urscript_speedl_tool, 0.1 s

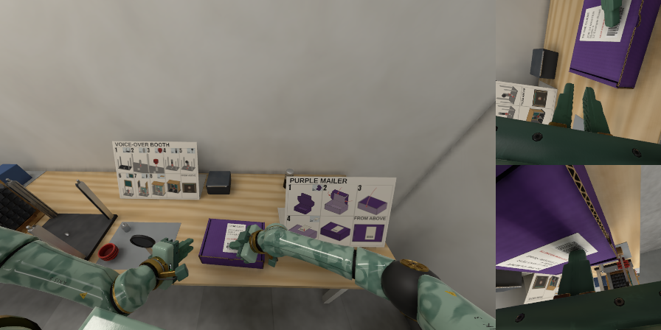R -54 644 286, -67 70 23, -33 0 -95, 0. L -190 557 248, 31 59 75, -5 79 -61, 14. Base. Camera 733, 0 66 76, 100 0 0

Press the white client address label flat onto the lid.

speedl(in_tool([-0.030, -0.003, -0.031, 0.00, 0.00, 0.00]), a=5) # right
rq_move(254) # right
speedl(in_tool([0.000, 0.000, 0.000, 0.00, 0.00, 0.00]), a=5) # left
rq_move(222) # left
set_base([0.000, 0.000, 0.00])
